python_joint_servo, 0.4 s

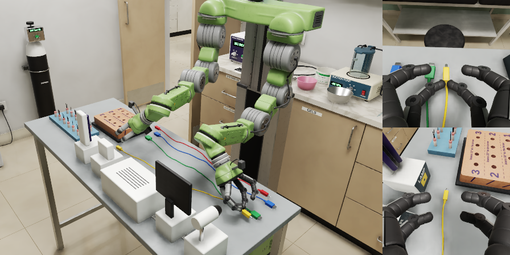R joints -26 16 65 17 87 129 -44, 602 -144 92, 19 -70 -69, -97 -25 0, 44, tips 18 -30 131, 18 30 131, -18 30 131, -18 -30 131. L joints 7 -3 56 53 94 120 -57, 528 436 53, -1 72 -70, 100 1 0, 44, tips 18 30 130, 18 -30 130, -18 -8 144, -18 9 144. Torso joints 669. Base. Camera 1254 960 799, -60 -65 -47, -75 66 3
right.servo_j([-0.449, 0.274, 1.138, 0.293, 1.512, 2.258, -0.775])
right.gripper.move(0.044)
right.move_thumb(0.018, -0.030, 0.131)
right.move_index(0.018, 0.030, 0.131)
right.move_middle(-0.018, 0.030, 0.131)
right.move_ring(-0.018, -0.030, 0.131)
left.servo_j([0.129, -0.045, 0.976, 0.934, 1.632, 2.088, -0.996])
left.gripper.move(0.044)
left.move_thumb(0.018, 0.030, 0.130)
left.move_index(0.018, -0.030, 0.130)
left.move_middle(-0.018, -0.008, 0.144)
left.move_ring(-0.018, 0.009, 0.144)
torso.move(0.669)
base.move(0.000, 0.000, 0.000)

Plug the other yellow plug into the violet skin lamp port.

right.servo_j([-0.450, 0.275, 1.134, 0.295, 1.516, 2.256, -0.772])
right.move_index(0.018, 0.030, 0.130)
right.move_middle(-0.018, 0.030, 0.130)
right.move_ring(-0.018, -0.030, 0.130)
left.servo_j([0.132, -0.046, 0.975, 0.934, 1.632, 2.083, -0.995])
left.move_middle(-0.018, 0.013, 0.132)
left.move_ring(-0.018, -0.012, 0.132)
